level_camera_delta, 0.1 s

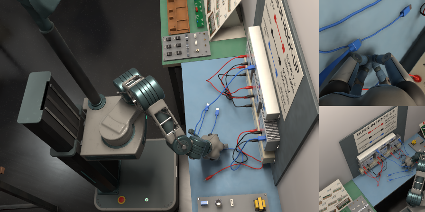R 50 1356 522, 37 87 32, 93 -34 -13, 0, tips 0 -8 157, 9 0 158, 0 8 157, -9 0 157. Base. Camera 1377, -14 87 48, 99 16 0

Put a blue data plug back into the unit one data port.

R497495490500494500500t500531477i455500461m500456460r543500461
